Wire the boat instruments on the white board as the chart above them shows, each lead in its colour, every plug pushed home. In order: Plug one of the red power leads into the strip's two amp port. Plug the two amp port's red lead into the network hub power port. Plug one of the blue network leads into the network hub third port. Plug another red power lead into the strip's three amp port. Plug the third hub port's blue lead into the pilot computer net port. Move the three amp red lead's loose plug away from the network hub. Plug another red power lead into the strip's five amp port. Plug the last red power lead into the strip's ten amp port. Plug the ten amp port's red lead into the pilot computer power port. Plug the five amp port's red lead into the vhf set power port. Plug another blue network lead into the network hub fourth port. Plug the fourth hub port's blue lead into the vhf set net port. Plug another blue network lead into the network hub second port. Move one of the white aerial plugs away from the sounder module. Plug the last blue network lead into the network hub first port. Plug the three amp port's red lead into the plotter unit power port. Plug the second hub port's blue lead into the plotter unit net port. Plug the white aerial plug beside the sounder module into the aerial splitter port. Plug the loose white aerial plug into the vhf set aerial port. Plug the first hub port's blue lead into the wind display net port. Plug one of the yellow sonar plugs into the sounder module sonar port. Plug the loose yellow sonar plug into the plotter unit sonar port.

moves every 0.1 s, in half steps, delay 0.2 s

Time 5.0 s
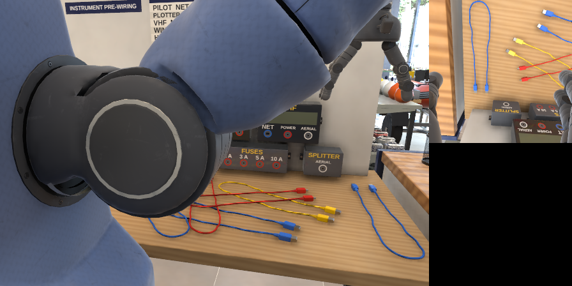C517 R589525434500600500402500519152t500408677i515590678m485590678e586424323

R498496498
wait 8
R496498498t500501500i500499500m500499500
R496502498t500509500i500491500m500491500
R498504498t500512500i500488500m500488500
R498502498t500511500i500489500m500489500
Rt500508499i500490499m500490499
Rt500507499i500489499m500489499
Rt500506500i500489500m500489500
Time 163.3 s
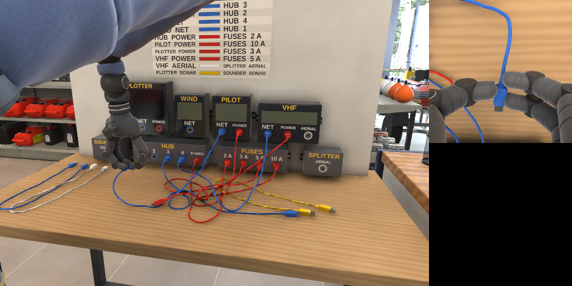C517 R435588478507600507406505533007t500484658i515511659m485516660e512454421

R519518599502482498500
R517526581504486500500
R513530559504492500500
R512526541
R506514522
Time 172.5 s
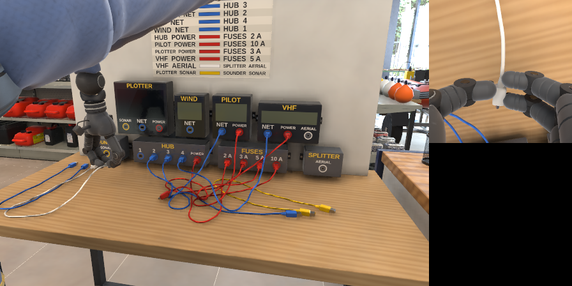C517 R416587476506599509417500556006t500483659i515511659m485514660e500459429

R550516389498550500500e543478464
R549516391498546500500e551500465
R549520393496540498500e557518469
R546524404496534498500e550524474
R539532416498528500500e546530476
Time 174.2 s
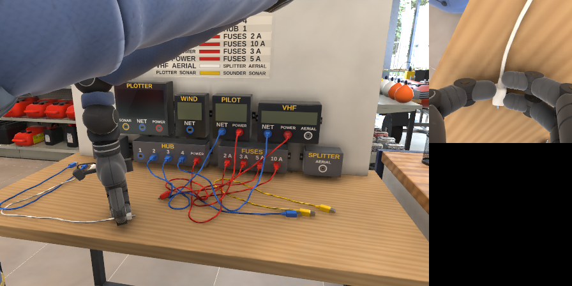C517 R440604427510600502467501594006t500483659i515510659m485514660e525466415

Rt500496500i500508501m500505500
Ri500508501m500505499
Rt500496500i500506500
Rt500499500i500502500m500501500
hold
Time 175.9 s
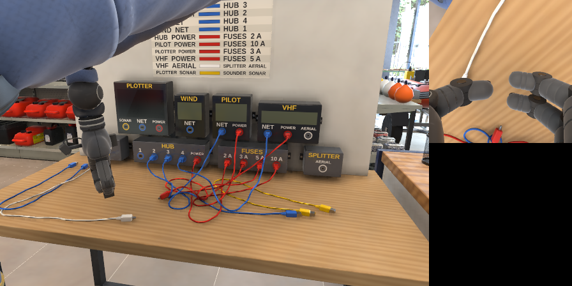C517 R426591442509600503453502588017t500479659i515519660m485519660e512456422

R424484595502464502500e431498534
R424486595502464502500e429498532
R424486595502462502500e426498531
R424486595504462502500e424500529
R426486595504462500500e422500527
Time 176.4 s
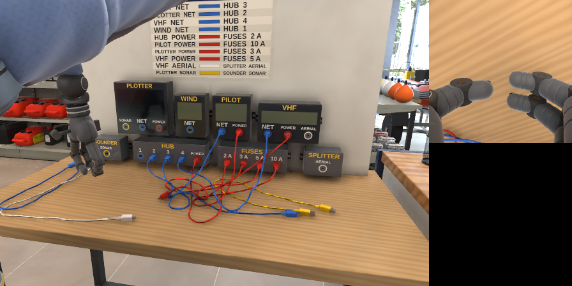C517 R406588468508600505428502570017t500479659i515519660m485519660e491454432

R426486597502462500500e418500525
R424486597502464502500e416504524
R424486595502466502500e414508522
R428490593504470500500e410512522
R430494591504474500500e407516520
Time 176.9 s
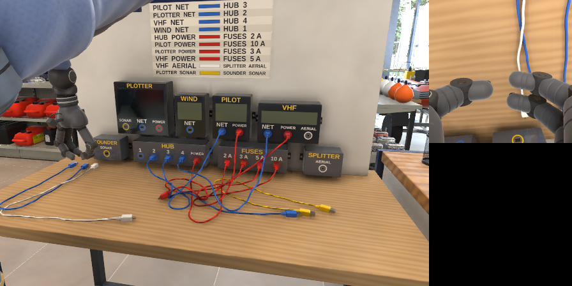C517 R387585494505600507409502541017t500479659i515519660m485519660e469453439

R435502582502478502500e413524518
R444512569502482502500
R459518554504486500500
R467522539504490500500
R480518522
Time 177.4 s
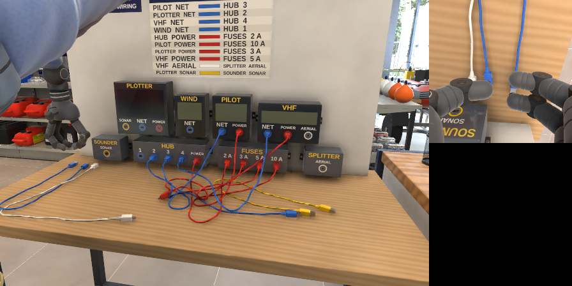C517 R369585517503600508402501519017t500479659i515519660m485519660e445457444

hold
R500498500
hold
hold
hold
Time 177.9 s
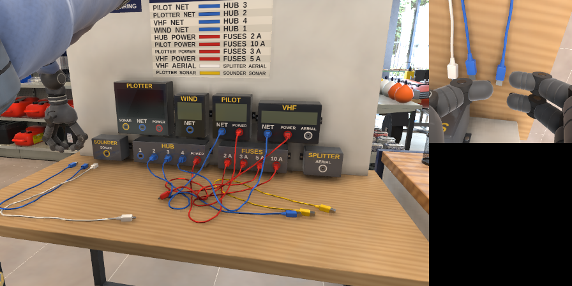C517 R365588523503600509401501515017t500479659i515519660m485519660e438461445

hold
R500498498
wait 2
R500500498t500499500i500501500
R500516496t500497500i500503500m500503500
R500534496
R498548496
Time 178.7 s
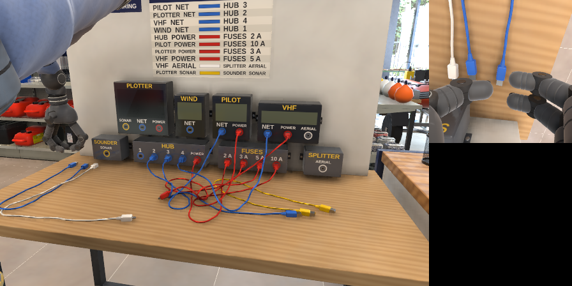C517 R365589523503599510401501515018t500479658i515520660m485519660e438461445

R498552498e493536509
R498544498
R498530498
R494516499
R488504501
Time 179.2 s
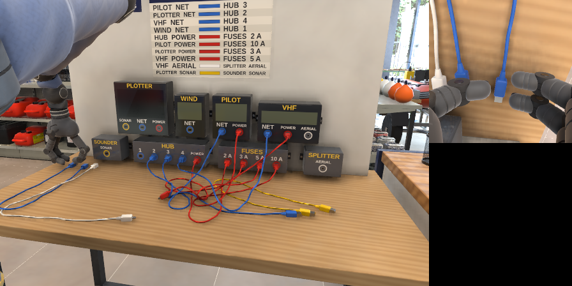C517 R365601523503600509401501515023t500476658i515522660m485522660e437469447

R482500502
R482500502
R490502501
R500504498
R504504498
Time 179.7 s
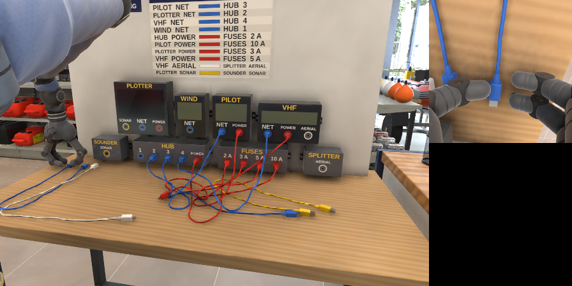C517 R361603524503599510401501515023t500476658i515522660m485522660e434471448

R502502498t500499500
hold
hold
hold
R504498496498494500500t500505500i500496500m500496500
R505500493498492500500i500495500m500495500
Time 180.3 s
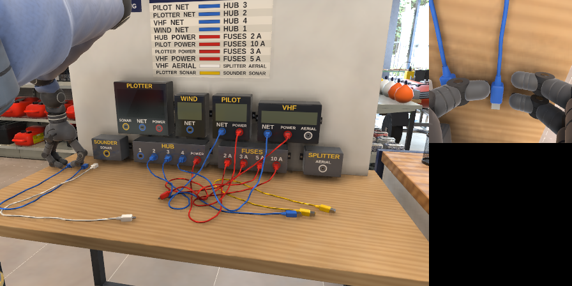C517 R362604524503599510401501515024t500476658i515522660m485522660e434472448

R503500494500494500500t500505500i500495500m500495500
Rt500503500i500495500m500495500
Rt500503500i500495500m500495500
Rt500503500i500495500m500495500
Rt500498500i500495500m500500499
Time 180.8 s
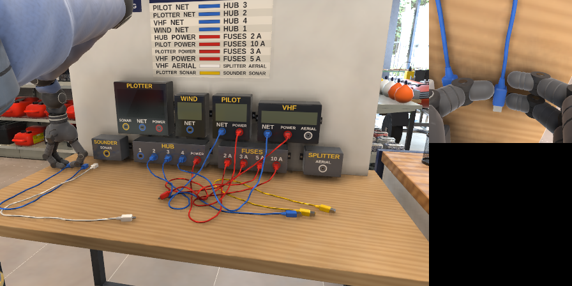C517 R363604523502600509401501511013t500481658i515517660m485517660e435472448

Rt500499500i500499500m500499499
Rt500509495i500493496m500492496
Rt500518490i500487492m500484492
Rt500524484i500482488m500480488
Rt500523485i500482489m500480488
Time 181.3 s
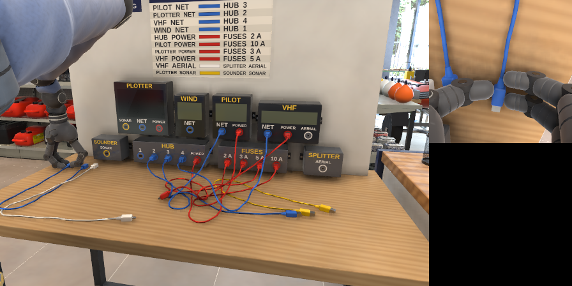C517 R363604523502600509401501511010t500481658i515512660m485515660e435472448

hold
hold
R500476498m500479489
R500454496m500479488
R509432485e515458491
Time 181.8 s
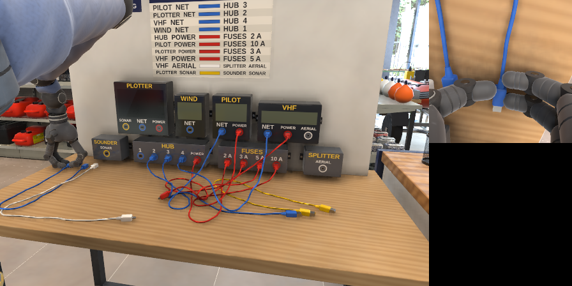C517 R363604523502600509401501511007t500483658i515511659m485515660e435472448

R519428466e533444485
R541444438e563448484
R563470414500502498500e587460484
R589486418e601468481
R604492431498502498500e605478479
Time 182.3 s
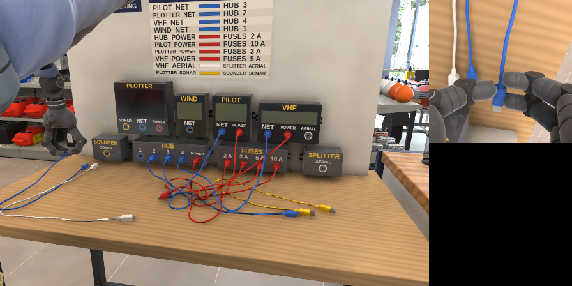C517 R367590516502599510401501511007t500483658i515511659m485515660e444459445

R614494450e606482475
R619496465498502498500e600486473
R624496477498502496500e594490472
R623496487e588492470
R617496504e576496471
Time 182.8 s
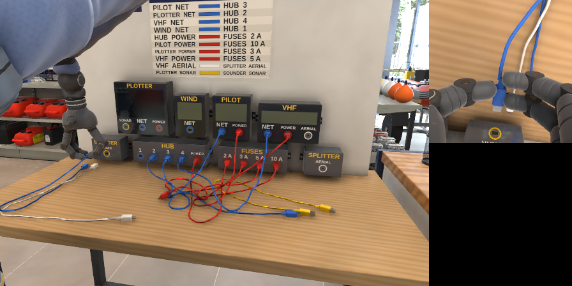C517 R394588500504599510401502512007t500483658i515511659m485514660e472451438

R606502523500502496500
R578516541
R549530554
R523534552
R510526541
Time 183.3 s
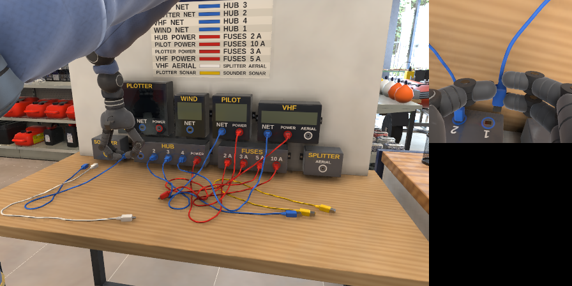C517 R424589503506599510401505513007t500483658i515511659m485514660e490451431

R502514520
Re492504505
hold
hold
R498498500
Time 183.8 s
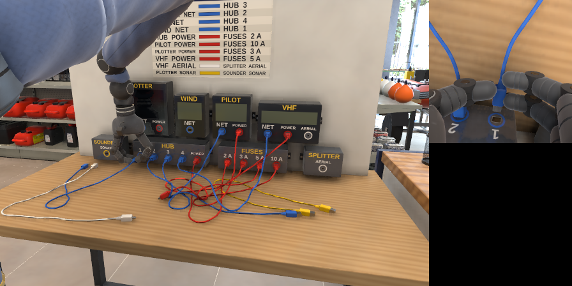C517 R428596512506599509401505514007t500483658i515511659m485514660e488456434

hold
R496498500
R496496500
R496496500
hold
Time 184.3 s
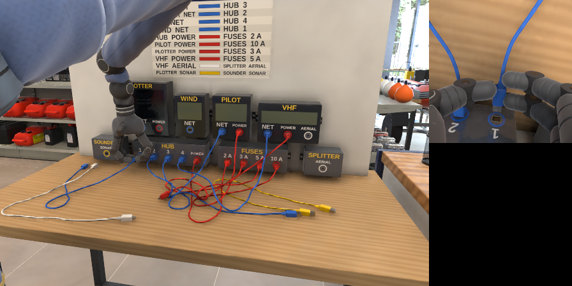C517 R427596512506599509401505514007t500483658i515511659m485514660e488456434

hold
hold
R501498510
R502500520500500502500
R502500522
R502500520
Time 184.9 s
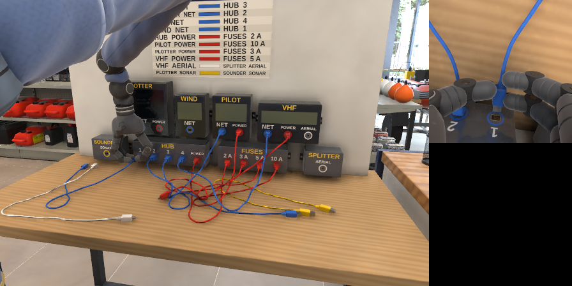C517 R428595513506599510401505514007t500483658i515511659m485514660e488456434

R501498510502500500500
hold
hold
hold
R499498508
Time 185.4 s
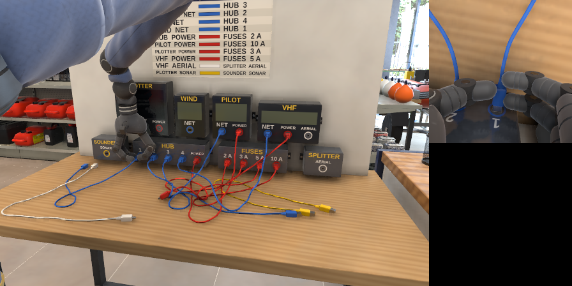C517 R428596517506599510401504514006t500484658i515511659m485515660e487458435

R501498516
R504498522
R504500522
R504500520
R504500518
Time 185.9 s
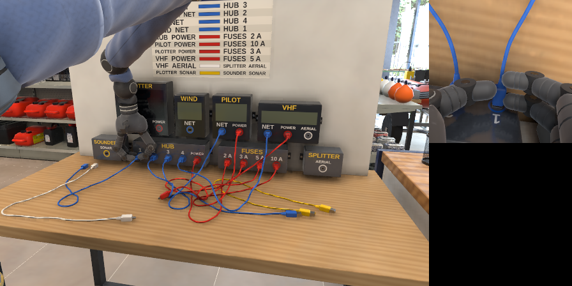C517 R429596519506599510401504514006t500483659i515511659m485514660e486458436

R504500518
hold
hold
R501500508t500521486i500484491m500480489
R500500500t500512492i500494496m500490494e502496498
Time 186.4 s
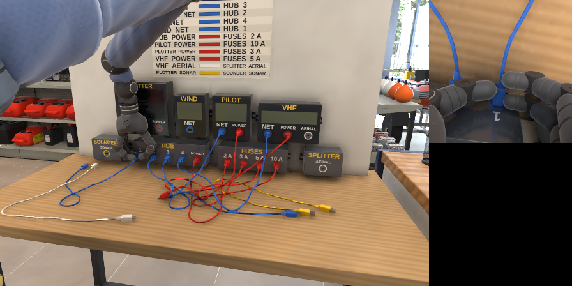C517 R429596519506599510401505514006t500483658i515511659m485514660e485459436

R498498498t500500498i500504500m500501498e502496498
R498494498t500496500i500508501m500505499
R497480494t500496500i500509502m500505500
R499462484500496500500t500496501
R509452463500486500500t500498501i500503501
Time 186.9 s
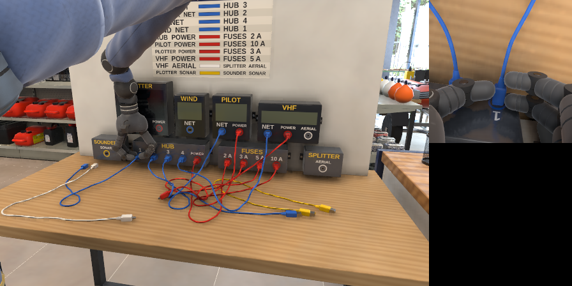C517 R429595519506599510401504514013t500481658i515515659m485517659e486458436

R521454444500474502500t500500501m500500501
R538466426498456502500t500501500i500499500m500499500e566456452
R547476418498440502500e584474446
R551484415498428500500e597496443
R553492417498422500500e595500441
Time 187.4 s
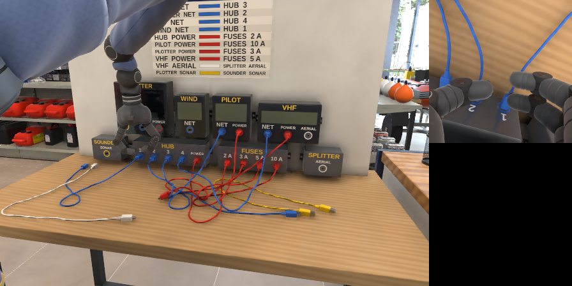C517 R435585506502599511401504489017t500479659i515519660m485519660e496448427

R551492419498418502500e593512442
R549490419496418502500e585510440
R551494419496418500500e569496440
R549492419498416500500e557486441
R549496417498418500500e569514442
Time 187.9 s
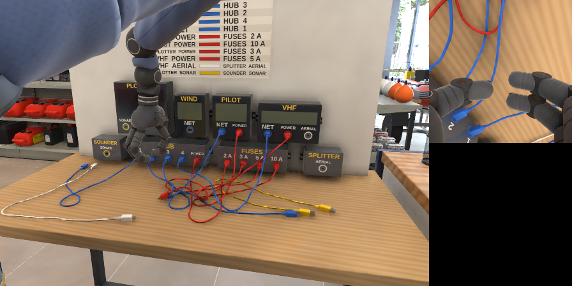C517 R449583485494599509434502425017t500479659i515519660m485519660e521446410

R551502417498424500500e585550440
R549512423498436498500e572550449
R540516434498450498500
R526518450498464498500e536528473
R519520462498476498500e536544479
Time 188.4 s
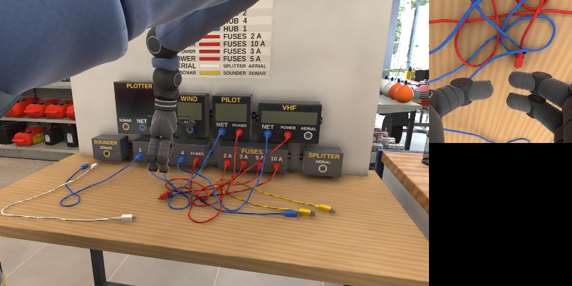C517 R462584463490599502495502400017t500480659i515519660m485519660e540451394

R510512479498488500500e525538488
R503504492
hold
hold
hold
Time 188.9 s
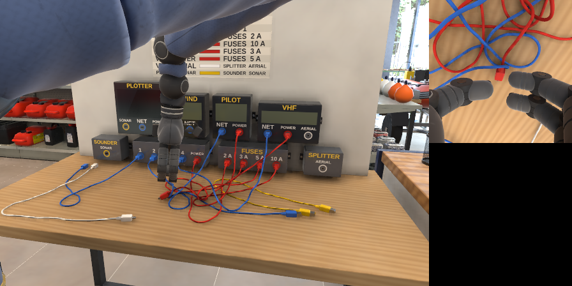C517 R466588457490599500510501401017t500480659i515519660m485519660e547457389

hold
R500496498
R500496496
R498496496
hold
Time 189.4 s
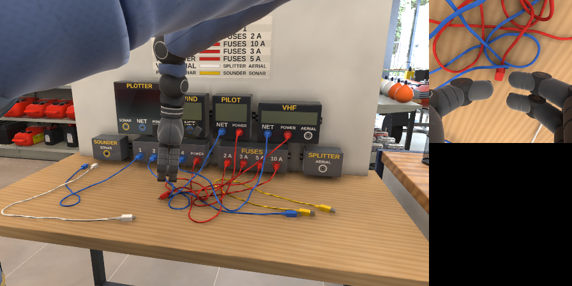C517 R466588457490600500510501400017t500480659i515519660m485519660e547457389

hold
hold
R486500499500500482500t500496500i500504500m500504500
R476504500501502464500
R468508501500504452500t500497500e393486612
R472512500499504448500e386514618
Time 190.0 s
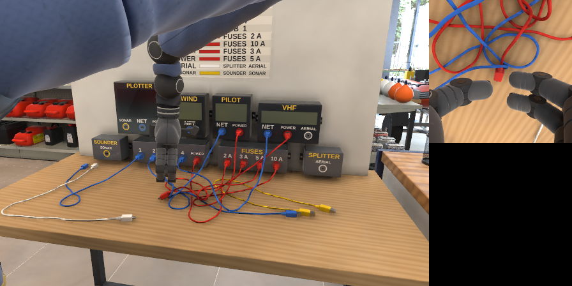C517 R465588456498600500510500401020t500478659i515520660m485520660e544456392

R480520500500504454500e383508607
R486528499501502466500e385484582
R498538498500502480500e416480552
R510544497e462504527
R528532498e508514501
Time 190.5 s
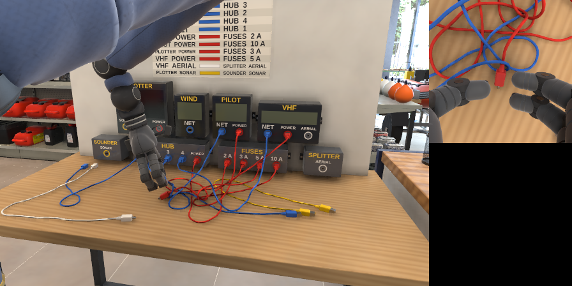C517 R461594457533594499506497400024t500476659i515523660m485523660e515453418

R544512498
R542498498
R530494497
R506500497
R486504499
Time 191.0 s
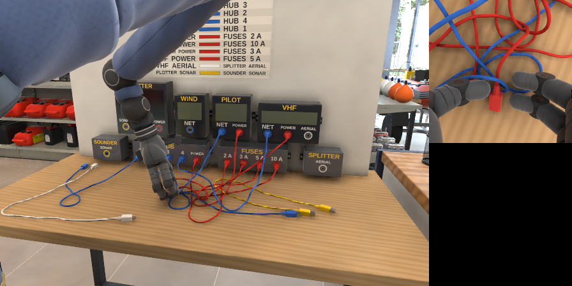C517 R470600457535594499506497400024t500476659i515523660m485523660e515453418

R478506500
R478506500
R486504497
hold
R498496498
